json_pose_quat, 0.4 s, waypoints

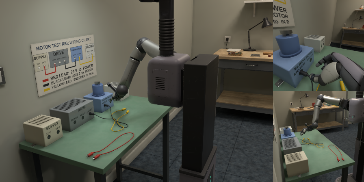R 558 -313 96, 74 1 -68, 1 -100 0, 14, tips 13 21 104, 13 58 105, 6 37 62, -9 34 55. Base. Camera -355 1034 660, 45 -84 -30, -88 -47 -3
{"arm": {"position": [0.558, -0.313, 0.096], "rotation": [0.004, -0.916, -0.006, -0.401], "gripper": 0.014, "thumb": [0.013, 0.021, 0.104], "index": [0.013, 0.058, 0.105], "middle": [0.006, 0.037, 0.062], "ring": [-0.009, 0.034, 0.055]}, "base": [0.000, 0.000, 0.000]}

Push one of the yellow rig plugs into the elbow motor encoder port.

{"arm": {"position": [0.538, -0.317, 0.094], "rotation": [-0.077, -0.897, 0.173, -0.400], "gripper": 0.020, "thumb": [0.013, 0.017, 0.104], "index": [0.013, 0.062, 0.105]}}
